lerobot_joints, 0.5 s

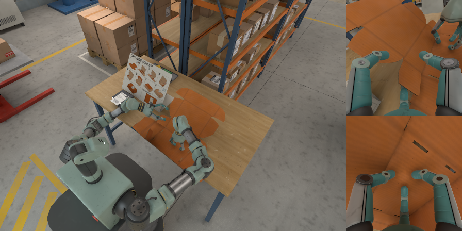R joints 80 17 -82 85 -139 115 29, 538 -51 815, 1 0 -100, -100 2 -1, 41, tips 0 -31 145, 24 14 144, -23 14 144. L joints 42 39 -30 93 -106 61 -127, 624 148 888, 50 -79 -35, -76 -60 27, 75, tips 0 45 147, 39 -23 146, -40 -24 146. Torso joints 266. Base. Camera -48 -450 1952, 51 39 -76, 62 -78 1
{"right_j1.pos": 80.5, "right_j2.pos": 17.1, "right_j3.pos": -81.6, "right_j4.pos": 84.9, "right_j5.pos": -138.8, "right_j6.pos": 115.5, "right_j7.pos": 29.2, "right_grip.pos": 29, "right_thumb_x.pos": 0.0, "right_thumb_y.pos": -30.8, "right_thumb_z.pos": 144.6, "right_index_x.pos": 23.7, "right_index_y.pos": 13.5, "right_index_z.pos": 143.8, "right_middle_x.pos": -23.5, "right_middle_y.pos": 13.9, "right_middle_z.pos": 143.9, "left_j1.pos": 41.7, "left_j2.pos": 38.5, "left_j3.pos": -30.0, "left_j4.pos": 92.9, "left_j5.pos": -106.5, "left_j6.pos": 60.5, "left_j7.pos": -126.9, "left_grip.pos": 53, "left_thumb_x.pos": 0.0, "left_thumb_y.pos": 45.0, "left_thumb_z.pos": 146.5, "left_index_x.pos": 39.0, "left_index_y.pos": -22.5, "left_index_z.pos": 146.4, "left_middle_x.pos": -40.3, "left_middle_y.pos": -24.0, "left_middle_z.pos": 146.4, "t1.pos": 265.6, "forward.pos": 0.0, "left.pos": 0.0, "turn_left.pos": 0.0}

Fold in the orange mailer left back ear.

{"right_j1.pos": 79.5, "right_j2.pos": 17.2, "right_j3.pos": -81.8, "right_j4.pos": 84.5, "right_j5.pos": -138.8, "right_j6.pos": 115.1, "right_j7.pos": 29.1, "right_grip.pos": 35, "right_thumb_x.pos": 0.0, "right_thumb_y.pos": -33.8, "right_thumb_z.pos": 146.1, "right_index_x.pos": 28.2, "right_index_y.pos": 16.0, "right_index_z.pos": 146.1, "right_middle_x.pos": -28.0, "right_middle_y.pos": 16.4, "right_middle_z.pos": 146.1, "left_j1.pos": 51.4, "left_j2.pos": 33.0, "left_j3.pos": -38.1, "left_j4.pos": 94.8, "left_j5.pos": -117.2, "left_j6.pos": 69.5, "left_j7.pos": -107.0, "left_grip.pos": 51, "left_thumb_x.pos": 0.0, "left_thumb_y.pos": 44.8, "left_thumb_z.pos": 146.5, "left_index_x.pos": 39.6, "left_index_y.pos": -21.9, "left_index_z.pos": 146.5, "left_middle_x.pos": -38.3, "left_middle_y.pos": -21.8, "left_middle_z.pos": 146.4, "t1.pos": 266.0, "forward.pos": -0.1, "left.pos": -0.1, "turn_left.pos": 0.0}
